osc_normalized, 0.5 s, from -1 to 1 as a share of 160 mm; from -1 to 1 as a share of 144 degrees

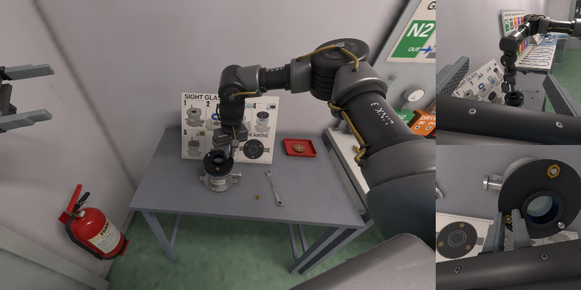R 568 -233 140, 0 0 -100, 3 100 0, 12. L 554 181 476, 0 -100 4, -94 -1 -34, 110. Base. Camera 128 -28 641, 69 -25 -68, -34 -94 0

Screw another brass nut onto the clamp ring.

[0.000, -0.003, 0.058, 0.000, 0.000, 0.117, 0.51, 0.000, 0.000, 0.000, 0.000, 0.000, 0.000, -1.00, 0.000, 0.000, 0.000]
